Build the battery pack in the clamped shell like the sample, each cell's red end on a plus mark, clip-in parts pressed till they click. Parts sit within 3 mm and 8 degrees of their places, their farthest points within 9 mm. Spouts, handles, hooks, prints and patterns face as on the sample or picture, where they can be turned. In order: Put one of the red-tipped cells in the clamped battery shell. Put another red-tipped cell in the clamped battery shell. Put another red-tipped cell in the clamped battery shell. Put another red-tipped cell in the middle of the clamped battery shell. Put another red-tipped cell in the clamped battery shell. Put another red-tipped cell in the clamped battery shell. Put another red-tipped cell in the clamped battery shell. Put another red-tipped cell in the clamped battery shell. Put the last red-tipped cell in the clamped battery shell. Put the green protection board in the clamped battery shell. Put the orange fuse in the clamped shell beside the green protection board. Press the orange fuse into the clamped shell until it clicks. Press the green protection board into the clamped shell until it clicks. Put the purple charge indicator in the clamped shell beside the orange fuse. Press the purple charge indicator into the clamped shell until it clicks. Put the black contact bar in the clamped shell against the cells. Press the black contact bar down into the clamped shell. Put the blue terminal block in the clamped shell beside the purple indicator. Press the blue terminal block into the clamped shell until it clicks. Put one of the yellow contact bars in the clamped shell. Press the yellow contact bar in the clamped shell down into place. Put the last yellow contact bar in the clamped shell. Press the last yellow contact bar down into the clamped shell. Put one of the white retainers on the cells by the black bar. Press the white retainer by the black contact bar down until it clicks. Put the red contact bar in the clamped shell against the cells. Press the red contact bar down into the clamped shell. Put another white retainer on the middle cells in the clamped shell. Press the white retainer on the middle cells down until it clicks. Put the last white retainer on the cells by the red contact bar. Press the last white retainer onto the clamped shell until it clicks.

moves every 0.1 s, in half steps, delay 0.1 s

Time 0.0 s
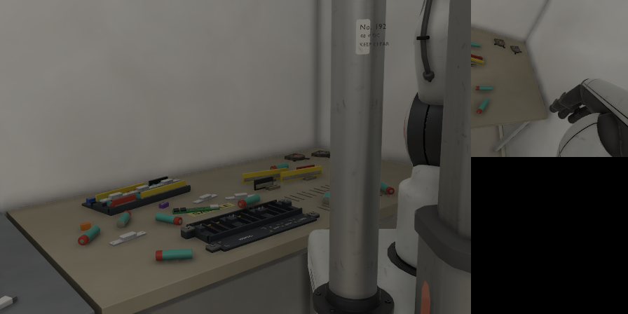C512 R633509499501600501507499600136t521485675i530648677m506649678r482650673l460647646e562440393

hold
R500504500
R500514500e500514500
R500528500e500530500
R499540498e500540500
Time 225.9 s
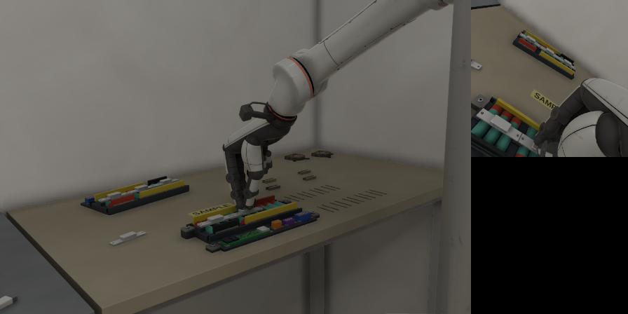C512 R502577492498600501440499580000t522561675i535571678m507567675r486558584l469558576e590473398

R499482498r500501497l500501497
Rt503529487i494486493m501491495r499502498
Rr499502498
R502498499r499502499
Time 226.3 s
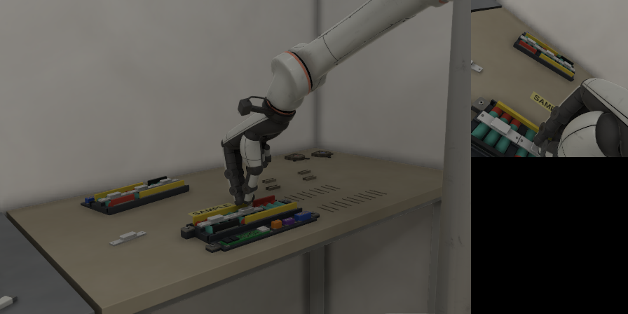C512 R501575492499600501439499579000t522562675i534571678m508568675r486560580l469559572e591473397

Rt503528487i495485493m499491495
Rt502527488i495486493
Rt502526488i496486494m498492496r500501499
Rt502520491i497489495m498495497r500501497l499501498
R501498498t502516492i498491496m499497498
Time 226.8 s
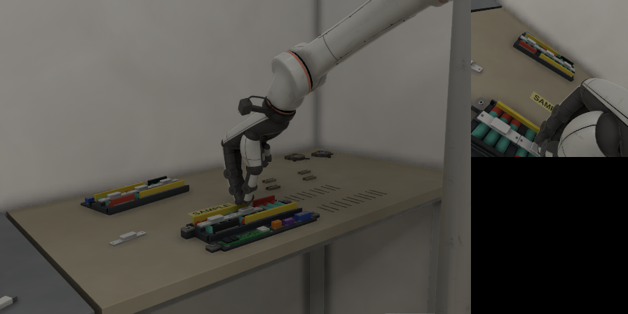C512 R501575492499600501439499579000t523563675i533573678m508569675r485561580l469559572e591473397

R497494497t501504496i499499498m499505500r500499502l500499502
R484492494500498500500t500488500i501511501m500516503r501498506l501498506
R461492488500496500500t499479502i502515502m499521504r501495512l501497509
R440492480500494500500i502514502m501517504r500497512l502497510
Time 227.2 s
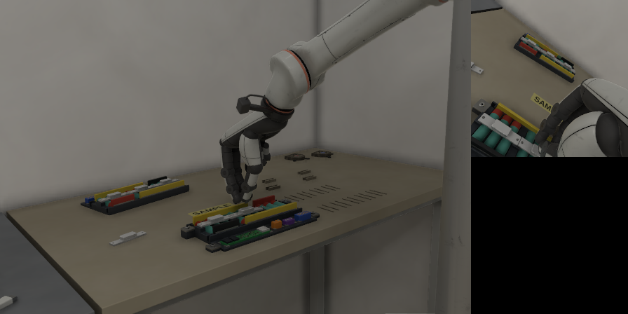C512 R500574491499600501439499579000t522562673i534576677m507574675r486560581l468559573e591473397

R422494475500492500500i500508500m501507501
R411496472500492500500t500497501i499503499r499501504l501499504
R408500471501492502500
R406498469501492502500t500501501i499500500m501499500r500500501l500500501
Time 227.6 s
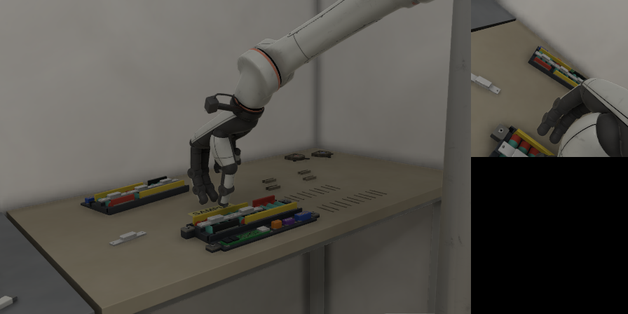C512 R483573486500600500435500576027t521542676i535590679m508590679r486557593l470556583e583474402

R406498469501492502500t500501500i499499500
R406504469499492502500t500501500
R408518471499490502500t500501500
R411528472501492502500t500501500m500499499
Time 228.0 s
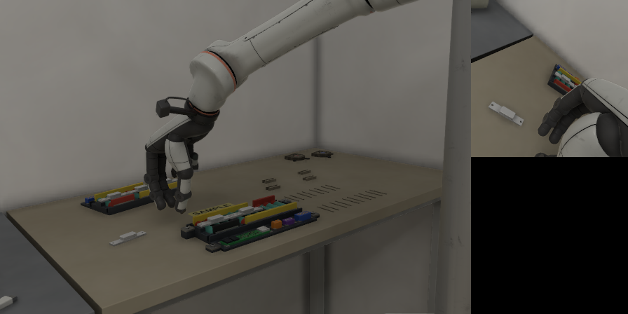C512 R462574480500600500430500572025t521543676i534589678m508590679r486557594l469556584e572477407

R422532475501494504500
R440528480501494504500i500499500
R466516489
R484506494
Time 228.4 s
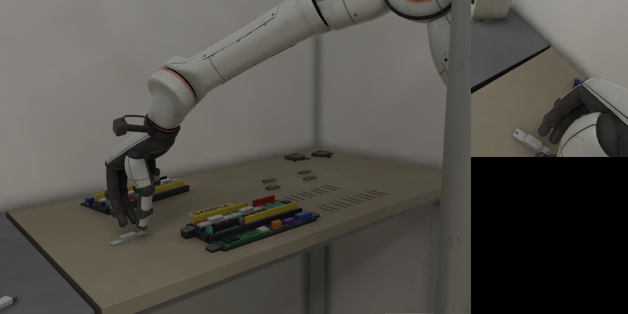C512 R444580475500600501426500568024t522544676i534589678m508589678r486557594l469556584e559482410

hold
hold
hold
hold
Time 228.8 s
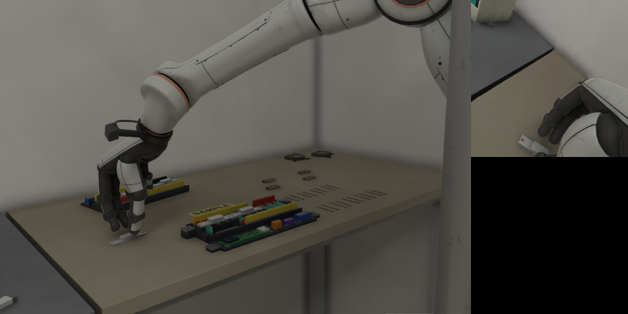C512 R442581474499600501426499567023t522544676i534588678m508589678r486557594l469556584e558483411

R502506501
R502512501500498500500
R502516501
R502514499
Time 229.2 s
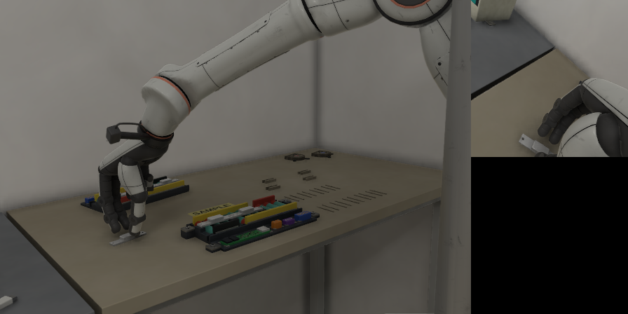C512 R442583474499600501426499567023t522544676i534588678m508589678r486557594l469556584e557484411

R502512499
R502508499
R502504499
hold
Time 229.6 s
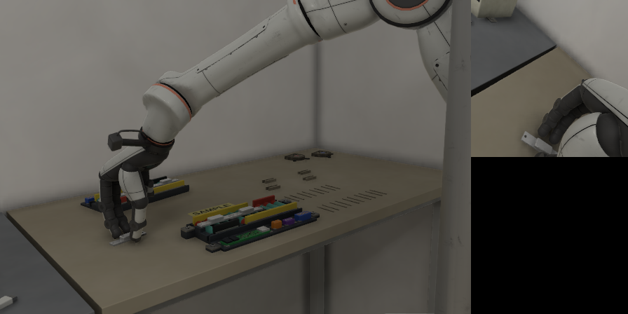C512 R442585474499600500425499567023t521544676i534588678m508589678r486557594l469556584e557484411

hold
Rt500505500i500494500m500496500
hold
Ri500493499m500496500
Rt500506499i500493499m500496500
Rt500507500m501496501
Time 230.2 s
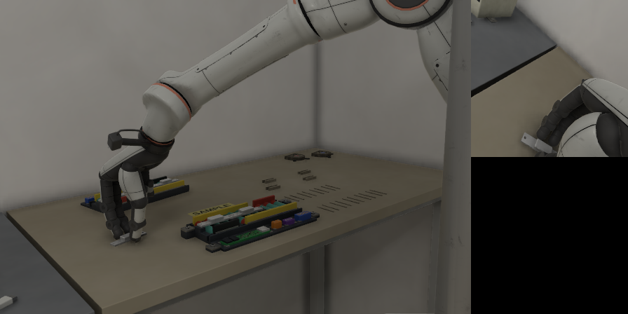C512 R442585474499600500426499567017t521545677i534582678m508585678r486557594l469556584e557484411

Ri500496500m501496500
R502506499501500502500t500503499i499501500m500495500
Rt500507498i499499500m500498499
Rt501509498r500501497l501500498
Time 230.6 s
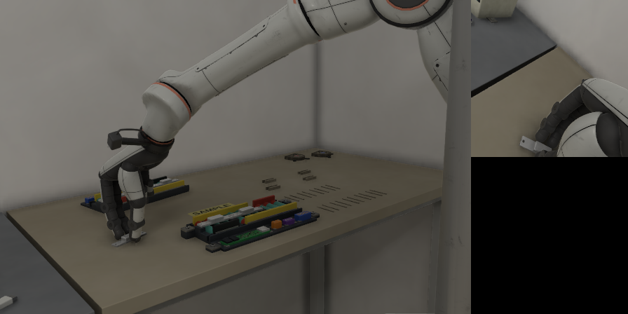C512 R442585474499600500425499567012t521546678i534578678m509581678r486557594l469556584e557484411

R502506501r500500496l501501496
R502502501i500498499r500500496
R501494502m499498499r500500496l500501497
R501474502
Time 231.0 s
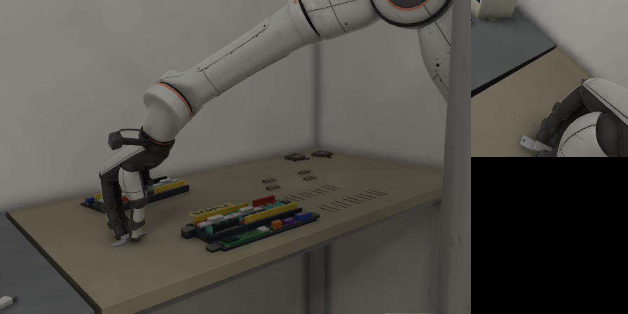C512 R442585474499600500425499567011t521547678i534579678m509581678r486557590l470556581e557484411

R502446499t501506498i499497499m500497499r500501497l500500498
R511438501
R523450508500502500500
R547468518500504500500
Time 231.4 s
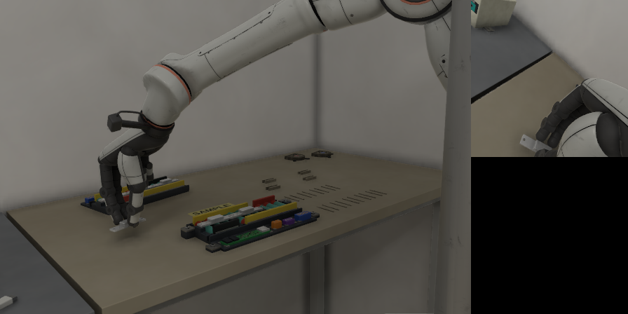C512 R443576475498600500426499567011t521548677i534579678m509581678r486558586l469557578e560482410

R573486529499506498500
R592496538499506498500
R599498540500506500500
R603498539500506500500
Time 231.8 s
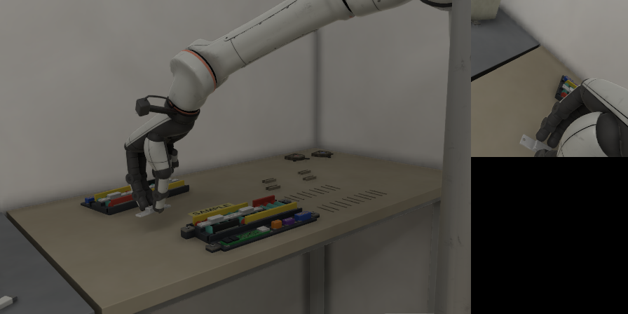C512 R457572480499600501428499570011t522548677i534579678m509581678r486558586l469557578e569478408

R603500539499508498500
R606500542499508498500
R604500543499506498500
R604498541499506498500
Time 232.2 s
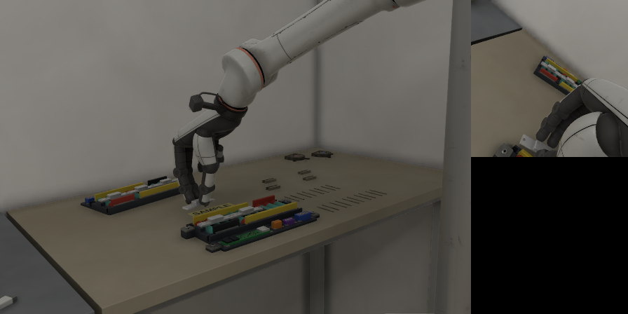C512 R480572489498600501432498573011t522548677i534579678m509581678r486558586l469557578e581474404

R601498539499508498500
R601500539501508498500
R601500539501508498500
R587504533499506498500
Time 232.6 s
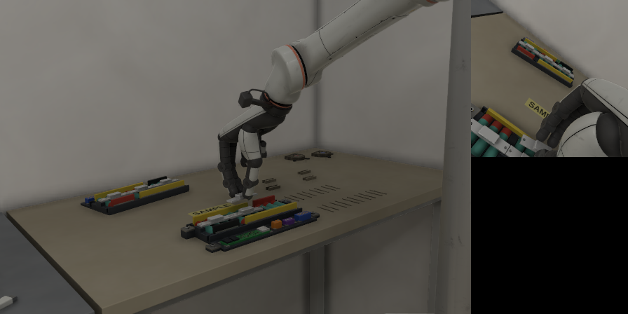C512 R502572498498600501436498577011t522548677i534579678m509581678r486558586l469557578e589473400

R566512527499504498500
R540518515
R517516508
R506510500
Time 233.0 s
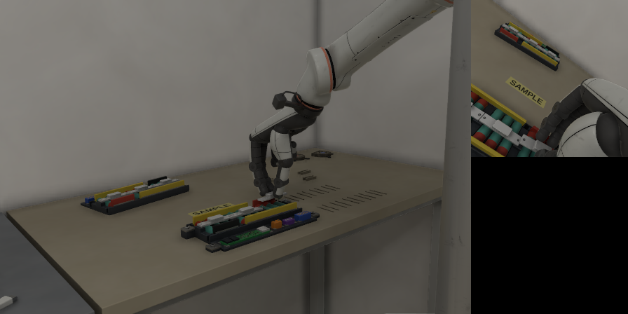C512 R517575503498600500439498579011t522548677i534579678m509581678r486558586l469557578e592473398

R504504499501500498500
hold
hold
R500502500503508503500
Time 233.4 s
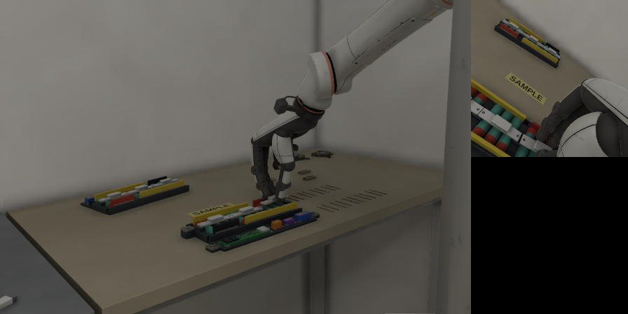C512 R518576504499600501439499579011t522548677i534579678m509581678r486558586l469557578e592473398

R500508500506516505500
R500508500
R501508498502504501500
R502506499
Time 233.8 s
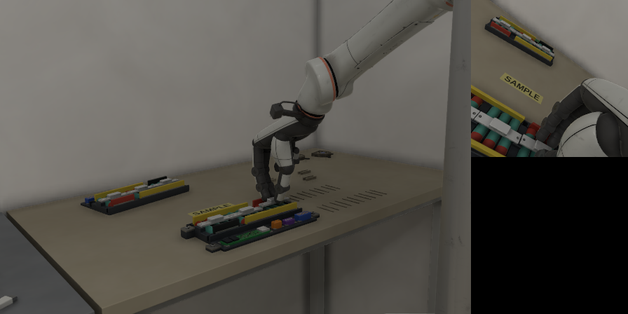C512 R517578504497600503445496583011t522548677i534579678m509581678r486558586l469557578e592473398

R502504499
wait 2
Rt500504499
R502498499t500501500i500499500m500499500
Rt500499500i500501500m500501500
Rt500499500i500502500m500502500
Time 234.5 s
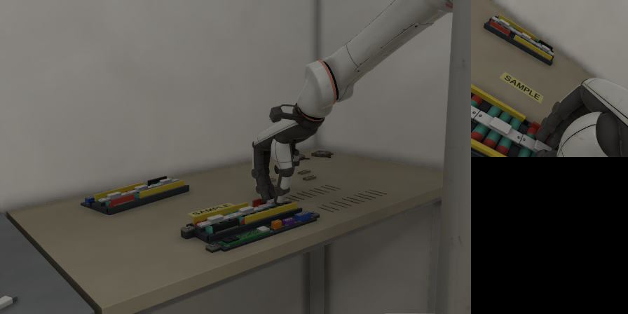C512 R517579504497600504445495583012t521547677i534580678m509582679r486558586l469557578e592473398

R502494499t500498500i500502500m500502500
R502488499t500498500i500503500m500503500
R502486499i500504500m500504500r500500501l500500501
R501490498t500501500i500504500m500502500r500500503l500500502
R501494498l501498504
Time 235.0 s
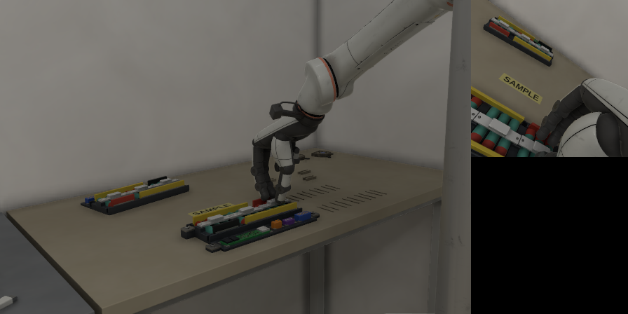C512 R517577504497600504445495583018t521545677i534583678m510585678r486558586l469557578e592472397

R502496499t500502500r500500503l501498504
Rt500502499r500500503l500500502
Rr499500503l500500502
R502498499500498500500t500505500i500496500m499496500r500499503l500500502
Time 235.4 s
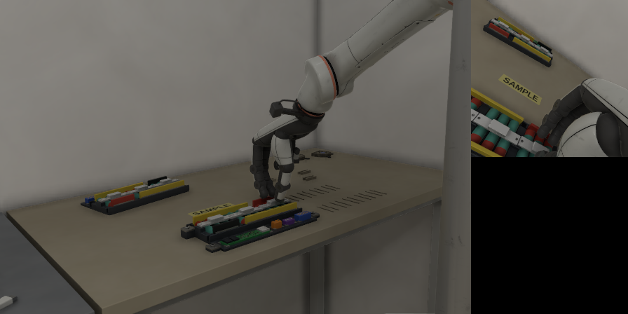C512 R517577504497600504445495583018t521547677i534586678m509586679r486558591l470555583e592472397

R502498499498494499500t500505500i500494500m499494500
R502496499495492497500t500505500i500494499m500494499
R499496498495492497500t500505499i500493499m500494499
R499496498498492499500t500505500i500494500m500494500
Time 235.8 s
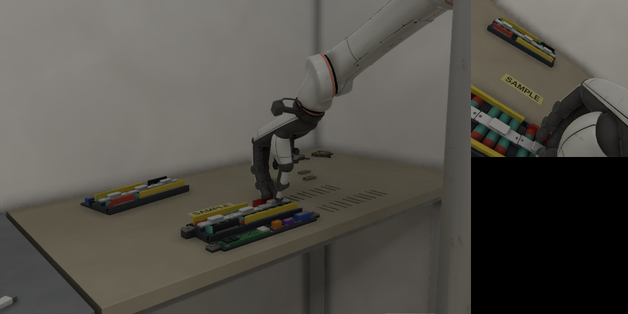C512 R517576504498600502442497581007t522552677i534580678m509580678r486557593l469555585e592473398

Rm500495500
Rt500503500i500497500
R504510499t500502499i499498499m500498499
R504520499t501513496i498493498m499494497r499501498l501501498
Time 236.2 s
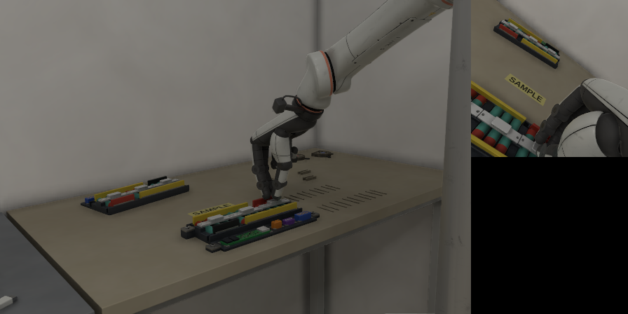C512 R517576504499600501439499579000t522557677i534574678m509574678r486557593l469555585e592473399

R503528497t502524491i497488496m499489495r500500496l501501496
R507536494t504533485i496484493m499486493r500500496
R505540494r500500496l501501496
R505544494r500500496l501501496
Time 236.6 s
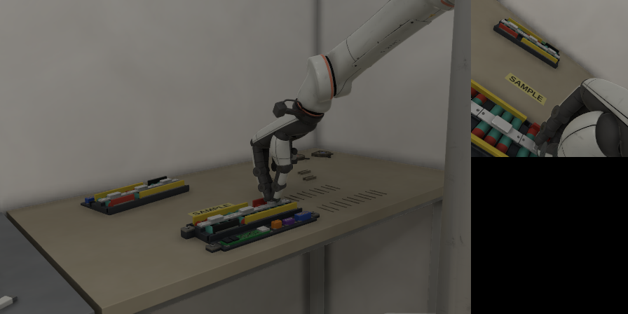C512 R517577504498600502439497579000t522559676i533571677m509569675r486557590l470556581e591472399

Rr500501496
R505542494r500501496l500501497
R503524497r499501496l500501497
R503504497
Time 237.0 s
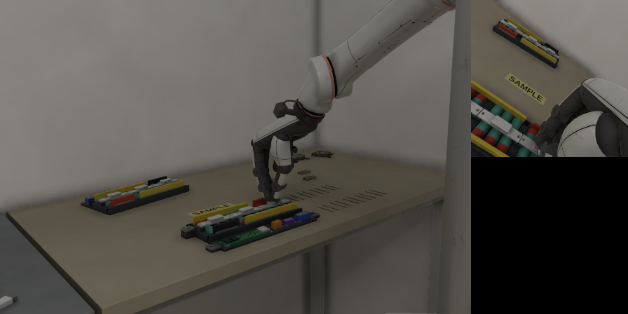C512 R517577504498600502440497580000t522559676i533571677m510569675r486558585l470557577e591473399

R503490497r499501497l500501497
R502482499
R502480499r500502498l500501498
Rr500502498
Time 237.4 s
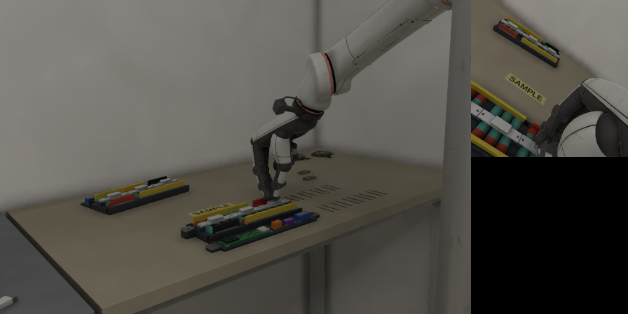C512 R517576504499600501439499579000t522560675i533571677m510569675r486559581l469559573e592473398

hold
Rr500502499
R501498502t503530487i496486494m498489494
R502490508t501511495i499501499m499503499r500499502l501499502
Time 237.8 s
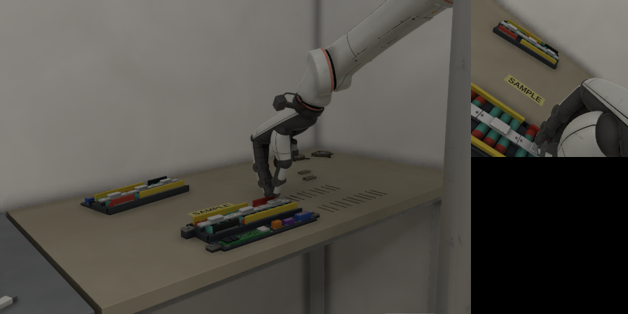C512 R517575504499600501439499579000t522560675i533571677m510569675r486561579l469559572e592473398

R503478518t499478502i504529504m502529504r500499506l501498505
R505456544t499454502i503541502m502549504r500495510l502496508
R506438569t500457503i502542500m499537502r500497511l501498509
R505430576t500469499i497523498m497524499
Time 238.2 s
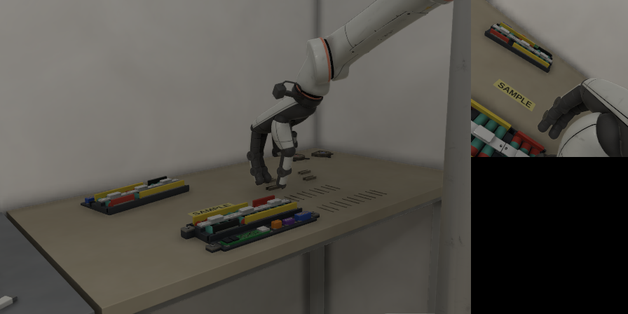C512 R518568511499600501439498579055t522530678i536605680m512608680r486557588l470556579e591473400

R505432567t499488499i497511499r500500503l500500503
R504448543i498504499r500500502l500500502
R503470518
R503486503
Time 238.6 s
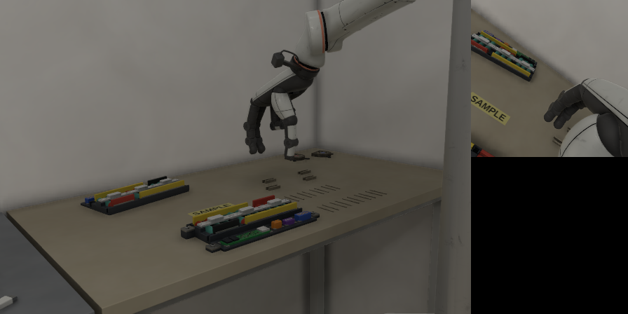C512 R518556523499600500439499579089t521511677i533622678m509621678r486557594l470556584e588474408

hold
hold
hold
hold
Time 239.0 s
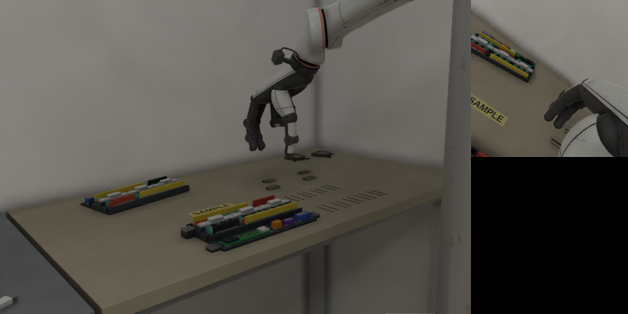C512 R519555524499600501439499579090t521511677i533622678m509622678r486557594l470556585e588474408

R502498499
hold
hold
hold
